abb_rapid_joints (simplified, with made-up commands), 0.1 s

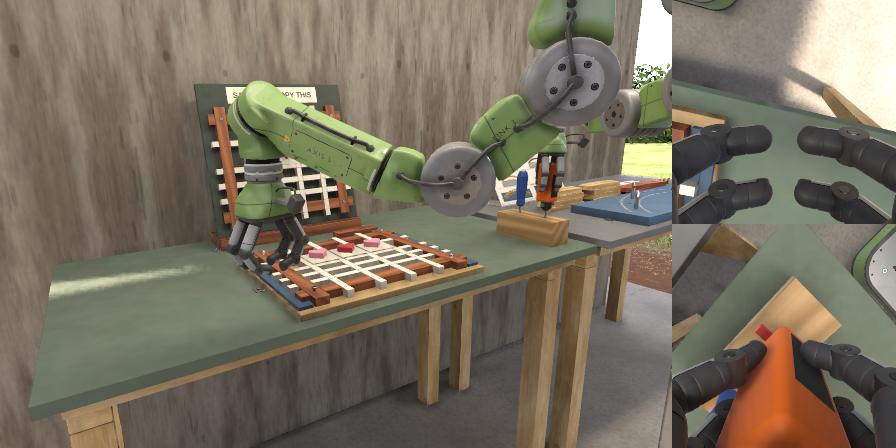R joints 26 -7 71 44 129 136 -33, 484 -394 1000, 0 1 -100, -71 71 0, 20, tips 19 -18 145, 18 18 145, -18 18 145, -18 -18 146. L joints 45 -4 39 80 116 153 -7, 371 484 966, 0 0 -100, -21 98 0, 14, tips 19 15 131, 18 -15 131, -18 -15 131, -18 15 130. Torso joints 821. Base. Camera -281 724 1210, 85 -48 -24, -50 -87 -3
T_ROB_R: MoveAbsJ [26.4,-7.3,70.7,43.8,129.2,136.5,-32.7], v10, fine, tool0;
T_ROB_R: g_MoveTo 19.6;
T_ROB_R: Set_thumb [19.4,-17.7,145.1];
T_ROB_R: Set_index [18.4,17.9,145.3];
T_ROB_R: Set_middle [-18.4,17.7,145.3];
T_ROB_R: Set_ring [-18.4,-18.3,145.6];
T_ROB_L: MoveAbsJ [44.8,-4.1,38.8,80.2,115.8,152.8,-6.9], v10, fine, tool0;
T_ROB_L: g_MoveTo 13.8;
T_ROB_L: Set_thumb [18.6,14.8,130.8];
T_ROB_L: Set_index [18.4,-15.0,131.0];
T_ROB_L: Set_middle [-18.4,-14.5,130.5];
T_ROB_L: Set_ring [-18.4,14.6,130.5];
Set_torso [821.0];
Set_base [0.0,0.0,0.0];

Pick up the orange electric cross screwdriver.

T_ROB_R: MoveAbsJ [26.4,-7.4,71.0,43.8,129.0,136.7,-32.8], v20, fine, tool0;
T_ROB_R: g_MoveTo 4.8;
T_ROB_R: Set_thumb [18.6,2.9,135.6];
T_ROB_R: Set_index [18.4,-13.4,128.8];
T_ROB_R: Set_middle [-18.4,-13.3,129.0];
T_ROB_R: Set_ring [-18.4,13.6,129.1];
T_ROB_L: MoveAbsJ [44.9,-4.1,38.8,80.3,115.9,152.8,-6.9], v10, fine, tool0;
T_ROB_L: g_MoveTo 14.3;
T_ROB_L: Set_index [18.4,-15.1,131.0];
T_ROB_L: Set_middle [-18.4,-14.7,130.5];
T_ROB_L: Set_ring [-18.4,14.7,130.4];
Set_base [-0.1,0.1,0.0];
